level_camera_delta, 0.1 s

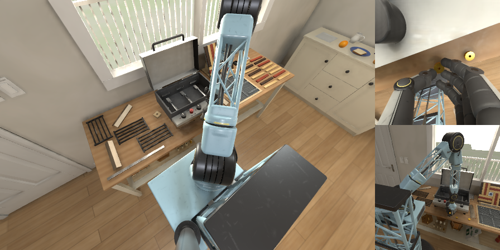R 158 898 604, -4 100 0, 98 4 20, 8, tips 0 -14 175, 30 16 179, 0 18 178, -30 7 177. Base. Camera 956, 0 85 53, 100 0 0

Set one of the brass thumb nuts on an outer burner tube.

R500478500500500500492t500505498i500493498m500496499r500500499 B500500500
